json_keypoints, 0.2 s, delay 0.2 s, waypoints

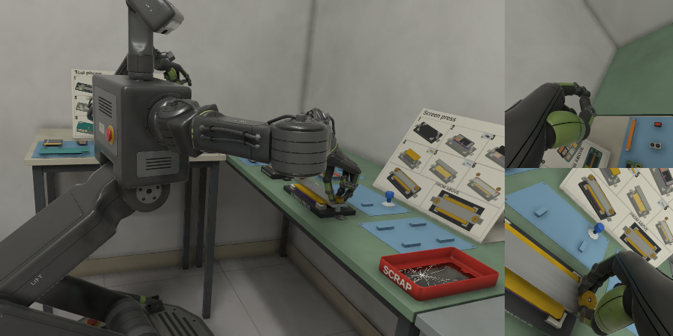R 431 -334 54, 3 -3 -100, 99 -17 3, 17, tips 12 30 123, 24 58 124, 8 66 126, -10 39 63, -21 39 56. L 327 469 230, 31 15 -94, -85 -39 -34, 0, tips 33 -78 94, 29 -110 121, 5 -40 64, -10 -37 59, -22 -38 55. Base. Camera -332 -1019 403, 55 78 -28, 83 -56 8
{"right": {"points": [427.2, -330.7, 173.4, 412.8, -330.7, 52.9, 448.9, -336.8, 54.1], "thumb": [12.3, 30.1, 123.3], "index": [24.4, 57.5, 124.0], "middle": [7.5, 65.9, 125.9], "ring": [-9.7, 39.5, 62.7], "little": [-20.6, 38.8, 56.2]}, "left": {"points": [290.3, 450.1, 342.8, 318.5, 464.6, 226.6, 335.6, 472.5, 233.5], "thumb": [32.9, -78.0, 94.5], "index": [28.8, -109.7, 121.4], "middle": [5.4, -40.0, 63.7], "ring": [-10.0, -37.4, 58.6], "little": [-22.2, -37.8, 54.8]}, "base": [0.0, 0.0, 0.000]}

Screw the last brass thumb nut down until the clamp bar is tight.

{"right": {"points": [427.6, -332.6, 174.0, 426.1, -327.1, 53.7, 436.3, -344.3, 54.5], "thumb": [19.5, 39.3, 121.3], "index": [22.9, 55.7, 123.4], "middle": [5.7, 54.8, 121.6], "ring": [-9.6, 39.5, 58.7], "little": [-20.7, 40.0, 52.9]}, "left": {"points": [291.7, 450.9, 342.6, 319.5, 464.9, 226.3, 336.7, 472.6, 233.0], "thumb": [33.2, -77.8, 95.1], "index": [28.8, -109.6, 121.2], "middle": [5.4, -39.9, 63.7], "ring": [-10.0, -37.4, 58.5], "little": [-22.0, -37.9, 54.8]}}
